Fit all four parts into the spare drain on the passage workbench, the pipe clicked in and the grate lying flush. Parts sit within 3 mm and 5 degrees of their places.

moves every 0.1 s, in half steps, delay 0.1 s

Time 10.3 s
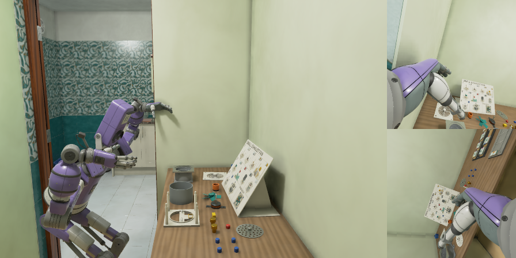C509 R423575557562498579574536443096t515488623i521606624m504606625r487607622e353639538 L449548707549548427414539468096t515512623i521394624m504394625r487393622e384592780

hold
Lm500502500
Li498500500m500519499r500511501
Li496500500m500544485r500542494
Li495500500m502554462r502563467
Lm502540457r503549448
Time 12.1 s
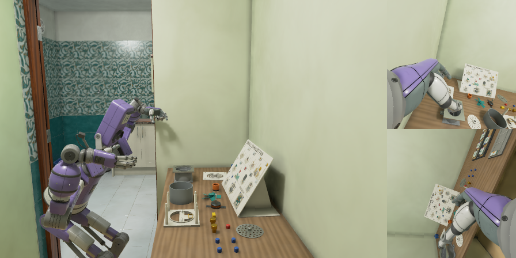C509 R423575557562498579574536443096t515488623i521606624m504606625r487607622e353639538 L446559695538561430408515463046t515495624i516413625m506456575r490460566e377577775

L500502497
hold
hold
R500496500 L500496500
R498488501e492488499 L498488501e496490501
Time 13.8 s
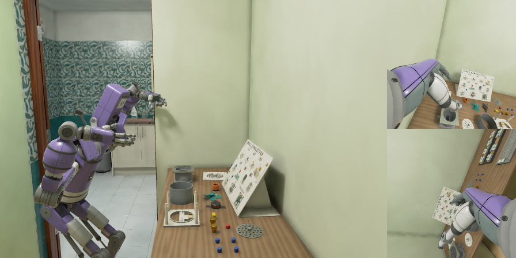C509 R423547557562498579574535443096t515488623i521606624m504606625r487607622e346611537 L445531695537561430408515464046t515495624i515411625m506456575r490460566e371549773

R500456500e494454500 L500456500e493452498
R500460500e493458501 L500458500e492454499
R500456500e493454501 L500454500e492452499
R500454500e494452500 L500456500e492452499
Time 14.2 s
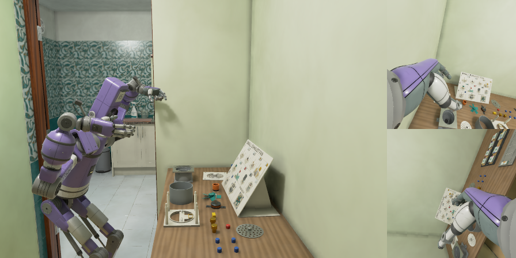C509 R423540557562498579574535443096t515488623i521606624m504606625r487607622e345602537 L445524695537561430408515464046t515495624i515411625m506456575r490460566e369539773

R500452500e494450500 L500454500e490450498
R500454500e493454501 L500456500e490452498
R500456500e493456501 L498456501e492454499
R500458500e493456501 L500456500e492454499
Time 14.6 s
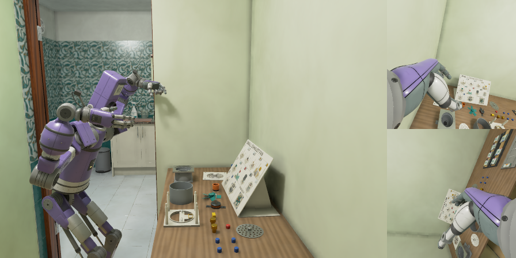C509 R423530557562498579574535443096t515488623i521606624m504606625r487607622e344592537 L445515695537561430408515464046t515495624i515411625m506456575r490460566e368529773

R500456500e493456501 L500454500e492452499
R500460500e494458502 L500460500e492452499
R500460500e493458504 L500460500e490452501
R500460500e493458504 L502462499e489448499
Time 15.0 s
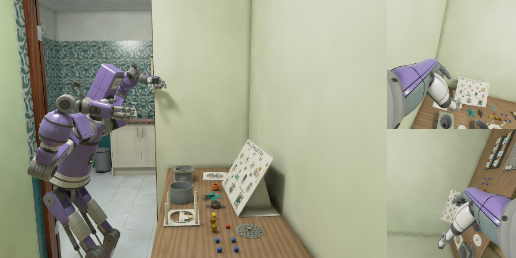C509 R422521557562498579574535443096t515488623i521606624m504606625r487607622e342582537 L445506695537561430408515464046t515495624i515411625m506456575r490460566e366519772

R502470499e494464505 L503468500e490452501
R504480499e495474507 L504478499e491458502
R504492499501500502500e495484504 L504490499e497474503
R503498500 L504500499500500503500
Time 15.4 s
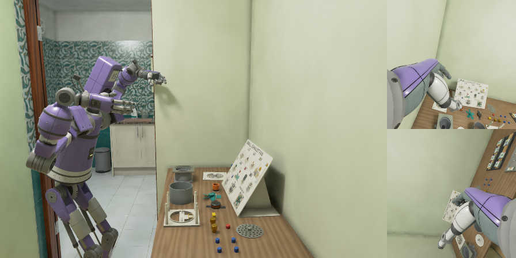C509 R423517557562498579574535443096t515488623i521606624m504606625r487607622e341577539 L446501694537561430408515464046t515495624i515411625m506456575r490460566e364511773

hold
R500498500 L498498501500500500500
hold
hold
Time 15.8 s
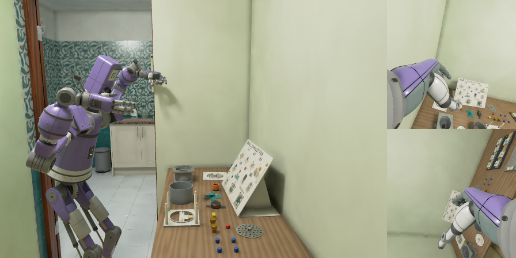C509 R423517557562498579574536443096t515488623i521606624m504606625r487607622e341577539 L446501695537561430408514464046t515495624i515411625m506456575r490460566e364511773

B501499500
B503497500
B507493500
B512488500
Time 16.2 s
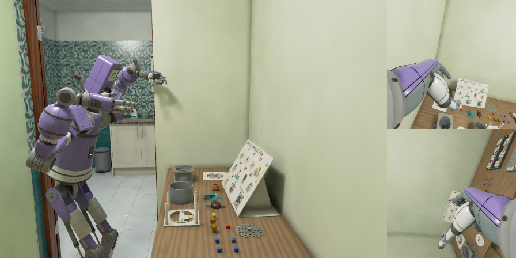C509 R424517556562498579574536443096t515488623i521606624m504606625r487607622e342577537 L447501694537561430408514464046t515495624i515411625m506456575r490460566e365511771

B517483500
B520479500
B524475500
B527472500
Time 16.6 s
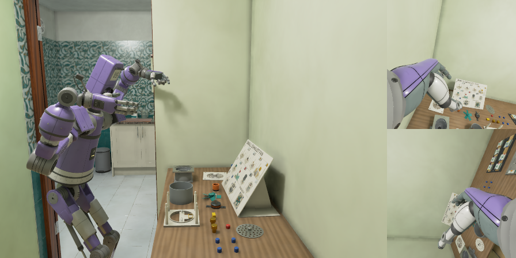C509 R431517545562498579574536443096t515488623i521606624m504606625r487607622e348577528 L454501682537561430408514464046t515495624i515411625m506456575r490460566e371511762

B531468500
B533466499
B536464499
B537463500
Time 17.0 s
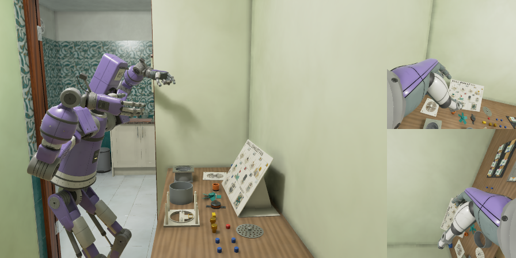C509 R440517530562498579574536443096t515488623i521606624m504606625r487607622e358577511 L463501667537561430408514464046t515495624i515411625m506456575r490460566e382511746

B539461500
B539460500
B539459500
B539460500
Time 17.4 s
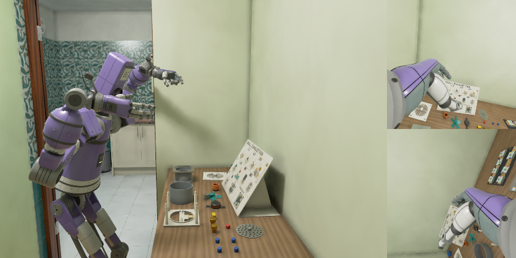C509 R453517510562498579574536443096t515488623i521606624m504606625r487607622e370577492 L475501648537561430408514464046t515495624i515411625m506456575r490460566e394511726

B539460499
L502500499 B538462499
B536463500
B534466500
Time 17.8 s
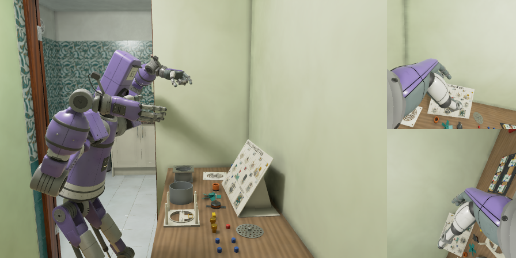C509 R466517489562498579574536443096t515488623i521606624m504606625r487607622e382577473 L489501626537561430408514464046t515495624i515411625m506456575r490460566e406511707

B530469500
B528472500
B525474500
B521478500
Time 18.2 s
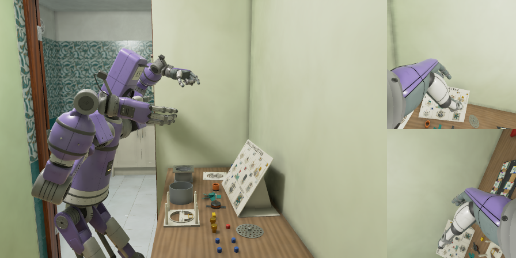C509 R474517475562498579574536443096t515488623i521606624m504606625r487607622e391577459 L497501612537561430408514464046t515495624i515411625m506456575r490460566e415510693

B517482500
B513486500
B509491500
B505496500
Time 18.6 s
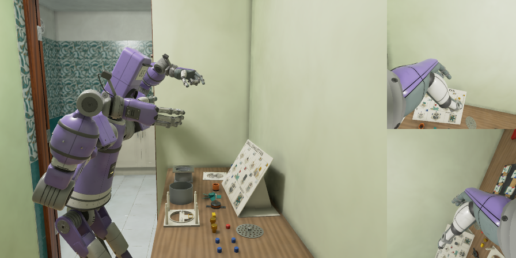C509 R478517469562498579574536443096t515488623i521606624m504606625r487607622e395577451 L501501606537561430408514464046t515495624i515411625m506456575r490460566e419510685

hold
hold
hold
hold
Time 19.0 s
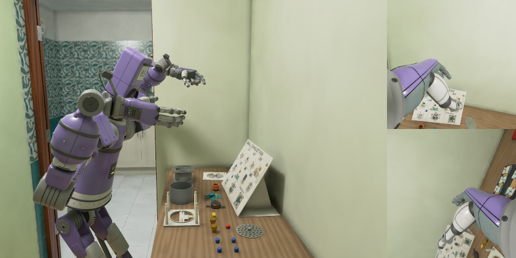C509 R478517470562498579574536443096t515488623i521606624m504606625r487607622e396577451 L501501607537561430408514464046t515495624i515411625m506456575r490460566e420510685

hold
hold
hold
L500502503
L502518511
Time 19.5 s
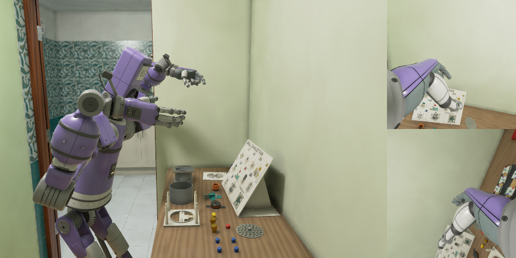C509 R478517470562498579574536443096t515488623i521606624m504606625r487607622e396577451 L501501607537561430408514464046t515495624i515411625m506456575r490460566e420511685

L505540524
L511560540
L512572548
L511570543
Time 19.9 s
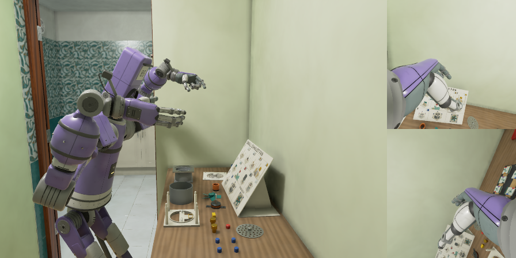C509 R478517470562498579574536443096t515488623i521606624m504606625r487607622e396577451 L503512614537561430408514464046t515495624i515411625m506456575r490460566e423524692

L508558536
L508550530
L508554530e605646493
L512564535504498502500e617660470
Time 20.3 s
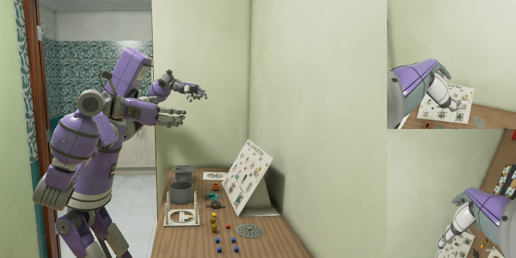C509 R478517469562498579574536443096t515488623i521606624m504606625r487607622e396577451 L504522620537561430408514464046t515495624i515411625m506456575r490460566e438549695

L514578546505496506500e589654456
L515588551511490512500e541616464
L515596551516488515500
L517596546521486518500
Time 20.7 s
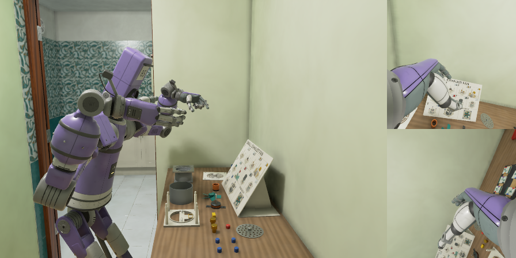C509 R478517469562498579574536443096t515488623i521606624m504606625r487607622e396577451 L507538629536566434409511461046t515495624i515411625m506456575r490460566e450576687

L518598542523484520500
L522600537524482521500e463518509
L524602530525482523500e461504516
L523600520525482523500e472490517
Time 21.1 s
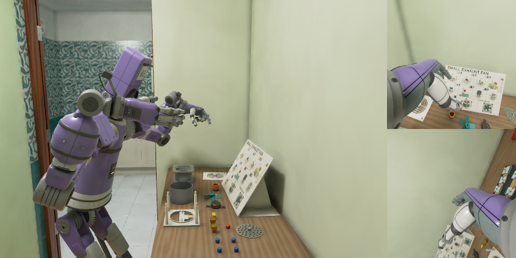C509 R478517469562498579574536443096t515488623i521606624m504606625r487607622e396577451 L511560637532580449412505453046t515495624i515411625m506456575r490460566e444582688

L524600509523482523500
L526592496521484521500
L526584488521486518500
L522576483520486517500e528452502
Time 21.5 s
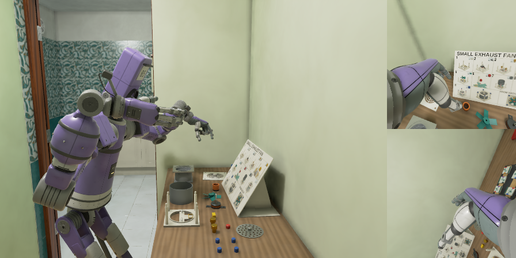C509 R478517470562498579574536443096t515488623i521606624m504606625r487607622e396577451 L516580639524591466418501443046t515495624i515411625m506456575r490460566e443575691

L523574480517486517500e550494478
L524572476517486517500e562538459
L526584469519486518500e568560444
L528592465520486520500e563554442
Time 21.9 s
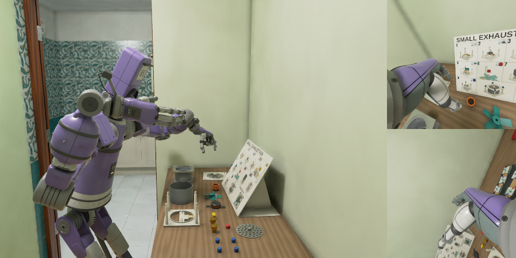C509 R478517470562498579574536443096t515488623i521606624m504606625r487607622e396577451 L521597635514597483425499434046t515495624i515411625m506456575r490460566e454579683

L526600466520486520500e556542443
L526600472520488517500
L523594480516490512500
L518580490512492511500
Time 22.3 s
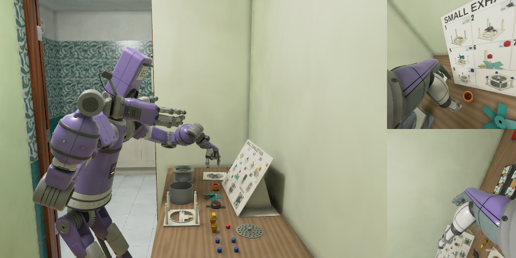C509 R478517469562498579574536443096t515488623i521606624m504606625r487607622e396577451 L526615630504600495430500428046t515495624i515411625m506456575r490460566e464588672

L512566495507494508500
L510550496
L506532498
hold
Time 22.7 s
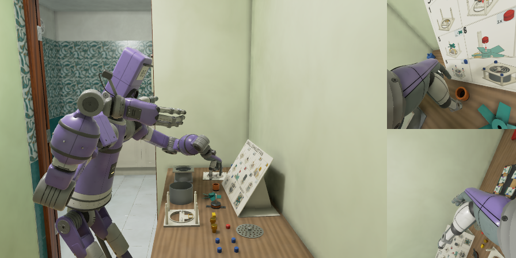C509 R478517470562498579574536443096t515488623i521606624m504606625r487607622e396577451 L528627629500600500433500426046t515495624i515411625m506456575r490460566e464593668

L500504500
hold
hold
L500516500t500495500i500506500
L499532498
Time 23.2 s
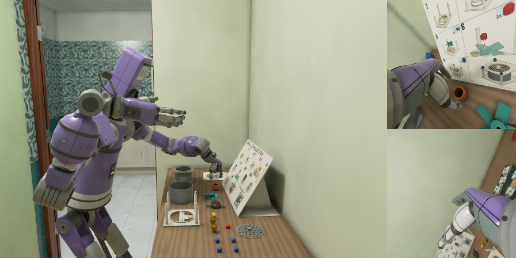C509 R478517470562498579574536443096t515488623i521606624m504606625r487607622e396577451 L528629629500600499433500426046t515495624i515411625m506456575r490460566e464593668

L499540498i500506500
L499536498502500499500t500496500i500505500
L500530500t500496500i500505500e497502500
L500520500t500496500i500505500
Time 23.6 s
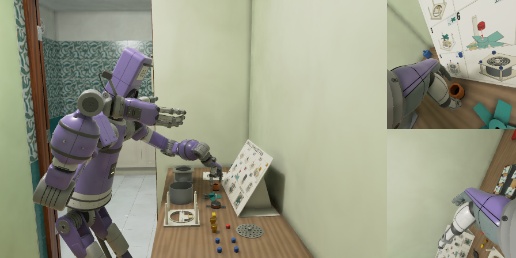C509 R478517470562498579574536443096t515488623i521606624m504606625r487607622e396577451 L528636629500600500433500426036t515489624i516419625m506456575r490460566e462595668

L501510502t500497500i500505500
Lt500497500i500505500
Lt500496500i500504500
Lt500496500i500504500
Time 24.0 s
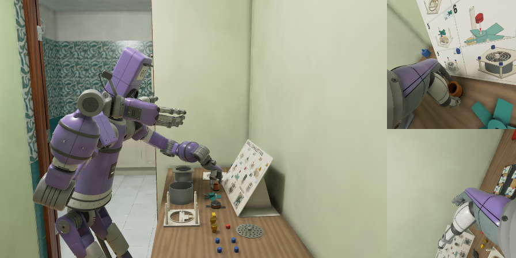C509 R478517470562498579574536443096t515488623i521606624m504606625r487607622e396577451 L528639629500600500433501426029t515485624i516425625m506456575r490460566e462595668

Lt500496500i500504500
Lt500496500i500504500
Lt499496500i499504500
Lt499496500i499504500
Lt500499500i500502500
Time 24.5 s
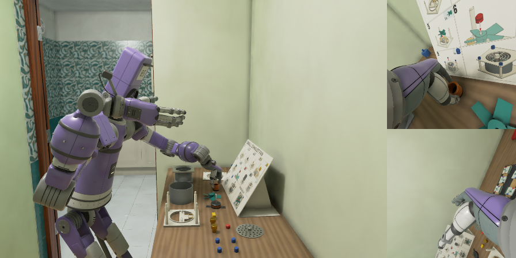C509 R478517470562498579574536443096t515488623i521606624m504606625r487607622e396577451 L528638629500600500433501426021t515479625i515430626m506456574r490460566e462595668

Lt501494499i501506499m500500499r500500499
L498496501t502488497i502512497m500500497r500500497
L498482501t502483496i502517495
L498462507501502502500t501484496m500500497r500500497
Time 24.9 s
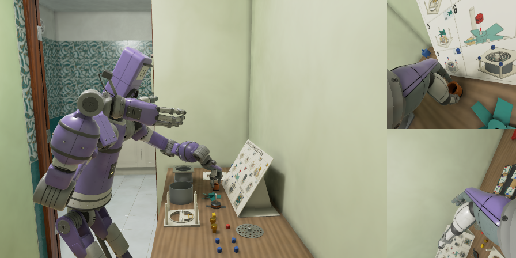C509 R478517470562498579574536443096t515488623i521606624m504606625r487607622e396577451 L528638629500600500433501426018t516477624i516432625m506456572r490460564e462595668

L496438514501508502500t501484496i502517495m500500497r500500497
L493420525500514500500m500500497r500500497
L491406532500518500500m500500497r500500497
L490396538500522500500
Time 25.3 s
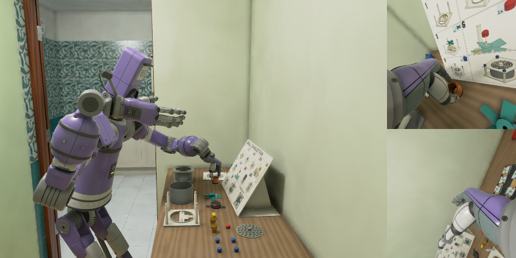C509 R478517470562498579574536443096t515488623i521606624m504606625r487607622e396577451 L527622634500600501427501432017t516477624i515432625m506456568r490460560e461588674

L489396539498526501500t500484496m500500497r500499497
L484400543498528501500e470426553
L478412554500530500500m500500497r500499498
L469428565500530500500
